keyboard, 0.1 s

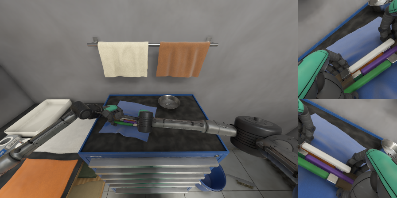R -49 452 358, -18 97 13, 13 -11 99, 43, tips 16 19 124, 21 77 126, 4 77 126, -12 73 122, -28 73 109. L -178 451 385, 21 98 4, -32 11 -94, 47, tips 15 -15 124, 21 -77 125, 4 -78 125, -12 -77 122, -28 -80 109. Base. Head 0 36. Camera 579, 0 61 79, 100 0 0

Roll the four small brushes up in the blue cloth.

R> w1 x1 L> r1 w2 z2 index 0 0 1
